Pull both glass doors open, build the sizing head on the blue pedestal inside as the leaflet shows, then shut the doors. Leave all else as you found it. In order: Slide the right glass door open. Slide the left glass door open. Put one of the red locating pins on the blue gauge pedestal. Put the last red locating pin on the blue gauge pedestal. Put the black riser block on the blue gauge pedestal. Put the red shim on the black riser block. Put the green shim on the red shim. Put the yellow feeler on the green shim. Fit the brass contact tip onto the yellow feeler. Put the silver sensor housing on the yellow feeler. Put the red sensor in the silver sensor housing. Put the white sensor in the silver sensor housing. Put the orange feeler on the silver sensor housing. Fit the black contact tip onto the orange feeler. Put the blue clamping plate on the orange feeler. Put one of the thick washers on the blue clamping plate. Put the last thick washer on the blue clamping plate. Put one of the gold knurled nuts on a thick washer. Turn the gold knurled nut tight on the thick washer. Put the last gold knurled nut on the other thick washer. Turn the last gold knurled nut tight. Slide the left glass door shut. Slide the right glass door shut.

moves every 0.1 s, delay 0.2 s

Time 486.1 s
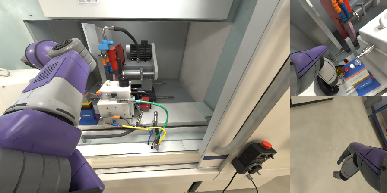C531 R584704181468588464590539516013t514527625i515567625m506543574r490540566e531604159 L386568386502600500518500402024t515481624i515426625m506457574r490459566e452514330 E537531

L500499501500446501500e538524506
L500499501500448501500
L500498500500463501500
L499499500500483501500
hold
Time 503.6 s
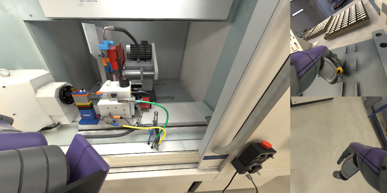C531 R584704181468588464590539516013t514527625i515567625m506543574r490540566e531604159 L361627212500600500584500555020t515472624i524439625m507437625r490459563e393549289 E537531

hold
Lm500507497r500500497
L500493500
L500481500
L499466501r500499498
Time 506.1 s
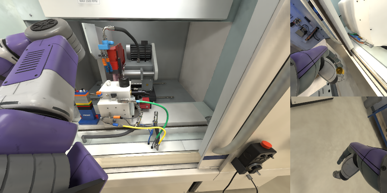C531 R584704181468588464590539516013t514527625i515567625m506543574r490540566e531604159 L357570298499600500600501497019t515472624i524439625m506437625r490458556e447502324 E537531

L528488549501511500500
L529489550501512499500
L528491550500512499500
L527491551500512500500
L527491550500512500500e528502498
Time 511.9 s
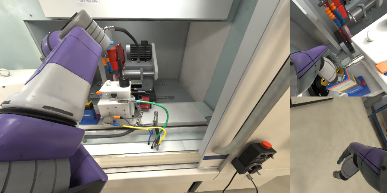C531 R584704181468588464590539516014t514527625i515567625m506544574r490540566e531604159 L402567387500600500500500400018t515472624i524440626m506437626r490457556e459500325 E537531

L500500499500519500500
L500500499500519500500
L500500499499519500500e478503498
L499500499499520500500
L499500499500519500500
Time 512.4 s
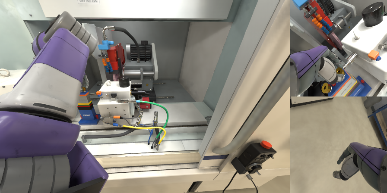C531 R584704181468588464590539516014t514527625i515567625m506544574r490540566e531604159 L402567387500600500466500406018t515472624i524440626m506437626r490457556e448501324 E537531

L499500499500519500500
L500500499500519500500
L500500500500520500500
L499500500500519500500
L499500500500518500500
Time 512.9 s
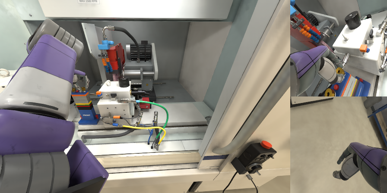C531 R584704181468588464590539516014t514527625i515567625m506544574r490540566e531604159 L402567386499600500436500423018t515472624i524441626m506437626r490457556e438506324 E537531

L500500500500511500500
hold
L500500500
hold
L499500500t500490498i499504499m500506498
Lt500497499i500501499m500502499
L498500501500497500500t500501500i500499500m500499500
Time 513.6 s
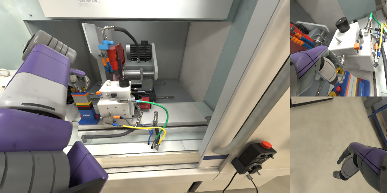C531 R584704181468588464590539516014t514527625i515567625m506544574r490540566e531604159 L402567386500600500424500435019t515472624i524440626m507437626r490457556e433511323 E537531

L498500501500481500500t500501500i500499500m500499500
L499500501500464500500t500502500i499498500m500498500e536472501
L500500500500453500500t500503500i499499500m500498500
L500500500500450500500t500506500i499494500m500494500r500501502
L499500500499449501500i500489499m500493499r500501505e553489503
L500500500499449501500t500502500i499489498m500495499r500501505
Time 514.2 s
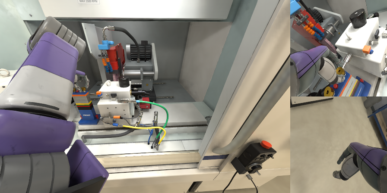C531 R584704181468588464590539516014t514527625i515567625m506544574r490540566e531604159 L402567387500600500466500406025t515476624i524436626m507434626r490457556e450501324 E537531

L501500500500450501500i500495499r500501505
L501500500500451501500i500500501r500501505
L501500501500450500500i500502501r500501504
L500500501500451500500r500501503
L500500502500452500500r500501502e525552510
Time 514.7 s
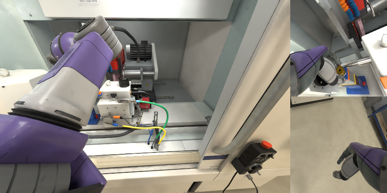C531 R583704181468588464590539516014t514527625i515567625m506544574r490540566e530604159 L401567386500600500553500415036t515479624i524427626m507428625r490459564e476508327 E537531

L501501501499452500500
L501502501499451500500
L500500500500450500500
L499500500500463501500
L499500500500482501500
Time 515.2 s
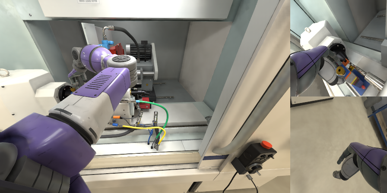C531 R583704181468588464590539516014t514527625i515567625m506544574r490540566e530604159 L402567386501600500599499485036t515479624i523428626m507428625r490460566e479530331 E537531

hold
hold
hold
hold
hold
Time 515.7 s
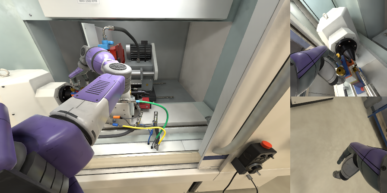C531 R583704181468588464590539516014t514527625i515567625m506544574r490540566e531604159 L401567386500600500600500509036t515479624i523428626m507428625r490460566e476531332 E537531

L500501501
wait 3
Lt500496500i500505500m500504500
Lt500495500i500506500m500505500
Li500506500m500505500
Lt500496500i500506500m500505500
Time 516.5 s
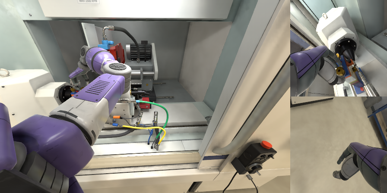C531 R583704181468588464590539516014t514527625i515567625m506544574r490540566e530604159 L401567387500600500600500509029t515476624i523432626m507431625r490460566e475532332 E537531

Lt500496500i500506500m500505500
Lt499496500i500506500m500505500
Lt500499500i500502499m500501500
Lt500495499i499504499m500502499r500500499
Lt501490497i499505498m499504498r500500497
Li499506498
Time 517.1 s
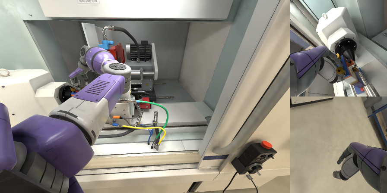C531 R583704181468588464590539516014t514527625i515567625m506544574r490540566e531604159 L401567387500600500600500509021t515472625i524437626m507435626r490460566e475531332 E537531

Lt501489497i499508498m500506498r500500497
Lr500500497
L501499500500506500500r500500497
L501500501500524499500i499507498r500500497e516488495
L501500501500541499500
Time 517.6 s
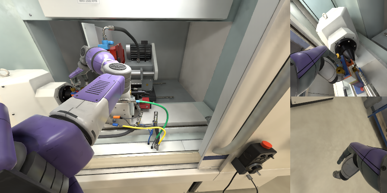C531 R583704181468588464590539516014t514527625i515567625m506544574r490540566e531604159 L401567387500600500600500507019t516471624i524437626m507436625r490460561e476531332 E537531

L501499500500549500500r500499497
L501500500500549501500
L501500500500550500500e489454492
L500499500501549500500r500499499
L500499500501549500500
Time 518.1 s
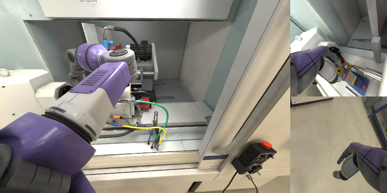C531 R583704181468588464590539516014t514527625i515567625m506544574r490540566e531604159 L402567387500600499574499433019t515471624i524438626m507436625r490459557e480515329 E537531

L500500500500551500500e456471494
L501500501500552500500r499499499
L500499500500552500500
L500499500500551500500e447500496
L500499500500551500500
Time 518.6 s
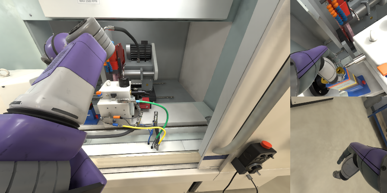C531 R584704181468588464590539516014t514527625i515567625m506544574r490540566e531604159 L402567387500600499496499400019t516472624i524438626m507437625r490457556e459503326 E537531

L500499500501549499500
L500500501500546499500
L500500500500531500500
L500499500500514500500t499489497m500503499
hold
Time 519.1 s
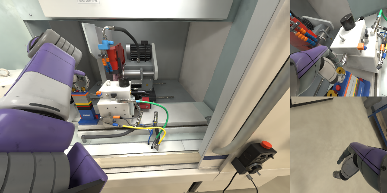C531 R584704181468588464591539516014t514527625i515567625m506544574r490540566e531604159 L402567387499600500425499433019t517472624i524438626m507438625r489457556e434512324 E537531

hold
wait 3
L500498500
hold
Lt498489497
hold
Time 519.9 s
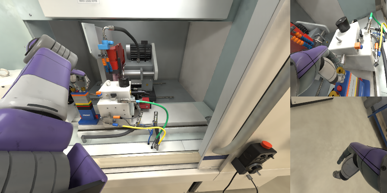C531 R583704181468588464590539516014t514527625i515567625m506544574r490540566e530604159 L401567386500600500424500435020t517472624i524438626m507437625r489457556e433513324 E537531

hold
Lt499493498i499504499m500502499
Lt500498500i500501500m500501500
L500499500t500501500i500499500m500499500
Lt500501500i500499500m500499500
Lt500502500i500498500m500498500
Lt500502500i500497500m500497500
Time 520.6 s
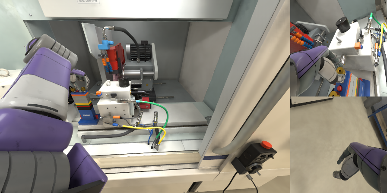C531 R583704181468588464590539516014t514527625i515567625m506544574r490540566e530604159 L402567387500600500424500435024t516475625i524436626m507436626r489457556e433513324 E537531

Lt500506500i500491500m500492500r500501502
Lt499505500r500501505
Lt499502500i500495500
Lm500499500r501501506
L500500500500495500500r501501505
L500500500500478500500r500501504e524480502
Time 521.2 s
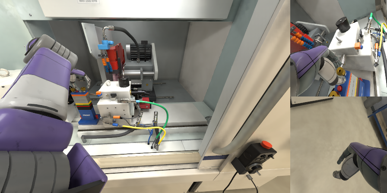C531 R583704181468588464590539516014t514527625i515567625m506544574r490540566e530604159 L401567387500600500424500435036t516479625i524428626m507428626r490459561e433513324 E537531

L501500500500462500500
L502499500500453500500r500500501
L501500500500451501500e553483503
L500500500500449501500
L500500500500449500500
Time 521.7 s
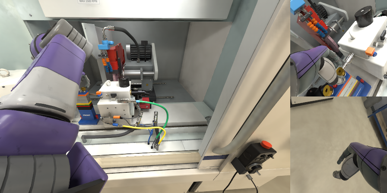C531 R583704181468588464590539516014t514527625i515567625m506544574r490540566e530604159 L402567387500600500476500403035t516478625i524428626m507428626r490459565e452503326 E537531

L500500500500449500500e551511504
L500500500499449501500
L500500501499450501500
L501500502500451501500
L501501502500451501500
